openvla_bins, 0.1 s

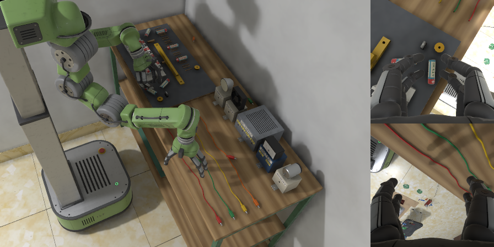R 2 157 1298, 0 69 72, 92 28 -26, 126, tips 18 -74 147, 18 74 147, -18 74 147, -18 -74 147. L -148 -183 1573, 36 77 53, -55 63 -54, 31, tips 18 23 147, 18 -23 147, -18 -23 146, -18 23 146. Base. Camera 1206, 6 -62 -78

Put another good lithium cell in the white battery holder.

128 128 128 128 128 128 255 128 128 128 128 128 128 128 128 128 128 128 128 128 128 128 128 129 128 63 128 128 128 128 128 128 128 128 128 128 128 128 128 128 128
